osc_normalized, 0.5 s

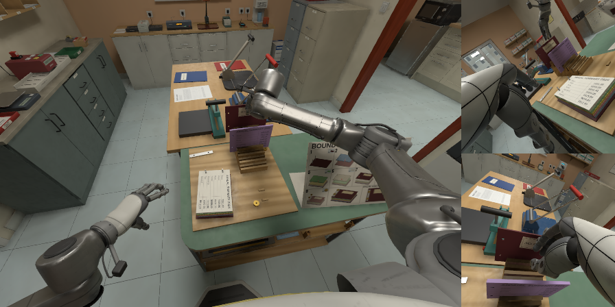R 756 -201 1154, 14 21 -97, 94 -34 6, 17, tips 18 47 133, 25 80 135, 7 80 135, -12 80 131. L 415 181 1063, 39 -23 -89, -76 46 -45, 104, tips 9 10 133, 25 -112 135, 6 -113 135, -11 -113 131. Base. Head -10 48. Camera 133 -13 1603, 66 -12 -74, -17 -98 0

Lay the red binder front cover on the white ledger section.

[0.398, -0.100, -0.042, -0.405, -0.299, 0.456, 0.68, 0.000, 0.000, 0.000, 0.000, 0.000, 0.000, 0.000, 0.000, 0.000, 0.000, 0.000, 0.000, 0.000, 0.000, 0.000, 0.000, 0.000, 0.000, -1.00, 0.000, 0.000, 0.000, 0.000, 0.000, 0.000, 0.000, 0.000, 0.000, 0.000, 0.000, 0.000, 0.000, 0.000, 0.000, 0.000, 0.000]
